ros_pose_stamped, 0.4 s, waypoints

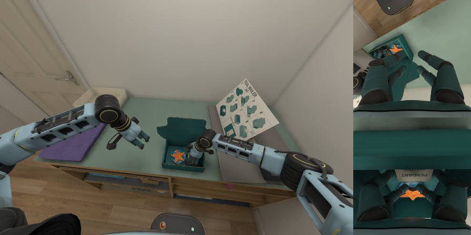R 447 -39 26, 1 31 -95, -100 2 0, 70, tips 18 -39 131, 19 47 131, -19 16 127, -19 -15 127. L 396 193 241, 11 -19 -98, 45 89 -12, 23, tips 19 19 131, 19 -20 131, -19 -20 131, -19 18 131. Base. Camera 134 9 694, 68 6 -73, 9 -100 0
right_pose: {position: {x: 0.4472, y: -0.0392, z: 0.0261}, orientation: {x: -0.693, y: 0.703, z: 0.108, w: 0.113}}
right_gripper: {position: 0.0700}
right_thumb: {thumb_x: 0.0179, thumb_y: -0.0391, thumb_z: 0.1311}
right_index: {index_x: 0.0186, index_y: 0.0471, index_z: 0.1309}
right_middle: {middle_x: -0.0186, middle_y: 0.0161, middle_z: 0.1273}
right_ring: {ring_x: -0.0186, ring_y: -0.0154, ring_z: 0.1272}
left_pose: {position: {x: 0.3963, y: 0.1934, z: 0.2406}, orientation: {x: 0.224, y: 0.968, z: -0.080, w: 0.075}}
left_gripper: {position: 0.0225}
left_thumb: {thumb_x: 0.0186, thumb_y: 0.0187, thumb_z: 0.1307}
left_index: {index_x: 0.0186, index_y: -0.0200, index_z: 0.1308}
left_middle: {middle_x: -0.0186, middle_y: -0.0195, middle_z: 0.1308}
left_ring: {ring_x: -0.0186, ring_y: 0.0177, ring_z: 0.1309}
base: {forward: 0.0000, left: 0.0000, turn_left: 0.000}

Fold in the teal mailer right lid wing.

right_pose: {position: {x: 0.4449, y: -0.0384, z: 0.0450}, orientation: {x: -0.693, y: 0.704, z: 0.108, w: 0.113}}
right_gripper: {position: 0.0871}
right_thumb: {thumb_x: 0.0189, thumb_y: -0.0487, thumb_z: 0.1313}
right_index: {index_x: 0.0186, index_y: 0.0531, index_z: 0.1312}
right_middle: {middle_x: -0.0186, middle_y: 0.0469, middle_z: 0.1316}
right_ring: {ring_x: -0.0186, ring_y: -0.0476, ring_z: 0.1309}
left_pose: {position: {x: 0.4177, y: 0.1906, z: 0.2355}, orientation: {x: 0.486, y: 0.838, z: -0.176, w: 0.174}}
left_gripper: {position: 0.0120}
left_thumb: {thumb_x: 0.0186, thumb_y: 0.0130, thumb_z: 0.1296}
left_index: {index_x: 0.0186, index_y: -0.0107, index_z: 0.1286}
left_middle: {middle_x: -0.0186, middle_y: -0.0103, middle_z: 0.1286}
left_ring: {ring_x: -0.0186, ring_y: 0.0086, ring_z: 0.1287}
base: {forward: 0.0000, left: -0.0002, turn_left: 0.000}
